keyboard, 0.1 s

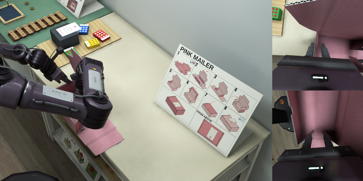R -221 1219 1037, -7 99 9, 75 0 66, 40. L -323 1192 1202, 41 86 30, 61 -1 -79, 24. Base. Camera 2090, 0 73 69, 100 0 0

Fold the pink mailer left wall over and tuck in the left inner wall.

L> d10 r15 s4 i1 e3 l1 x4
